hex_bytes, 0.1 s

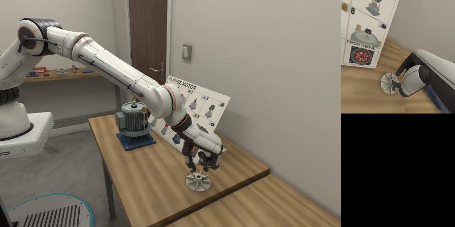R 116 446 544, 0 100 0, 99 0 13, 11, tips 22 43 175, 22 90 177, 9 61 104, -14 57 92, -30 55 84. Base. Camera 512, 1 41 91, 100 -3 0

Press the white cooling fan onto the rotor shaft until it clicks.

804804806800800800DDA8007F87F4800800800800800800800800800800800800800800800
